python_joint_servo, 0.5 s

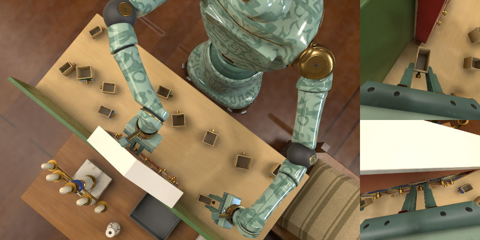R joints 126 12 -111 81 106 -78 93, 653 -41 264, 56 1 -83, 1 -100 0, 18. L joints 69 36 -34 63 114 -108 -26, 646 283 117, 18 -53 -83, -95 -31 -1, 29. Torso joints 253. Base. Camera 569 84 1335, -8 -6 -100, -62 79 0
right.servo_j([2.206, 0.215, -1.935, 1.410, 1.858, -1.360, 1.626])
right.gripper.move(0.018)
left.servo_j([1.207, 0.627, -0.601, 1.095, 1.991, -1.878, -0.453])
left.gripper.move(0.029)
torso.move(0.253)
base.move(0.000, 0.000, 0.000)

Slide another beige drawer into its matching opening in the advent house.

right.servo_j([2.236, 0.238, -1.964, 1.495, 1.849, -1.335, 1.669])
right.gripper.move(0.058)
left.servo_j([1.115, 0.724, -0.673, 1.622, 1.809, -1.706, 0.162])
left.gripper.move(0.000)
torso.move(0.255)
